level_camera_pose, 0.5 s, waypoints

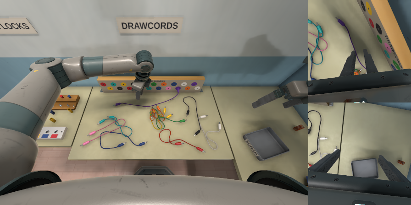R 514 462 296, 0 98 21, 100 0 0, 128. L -88 585 441, -19 98 8, 35 -1 94, 26. Base. Head 0 56. Camera 668, 0 83 56, 100 0 0
R628616324500598521600500500128 L478646360481598508535499594026 B500500500 E500500

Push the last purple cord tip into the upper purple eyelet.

L445653358480598494472500596026
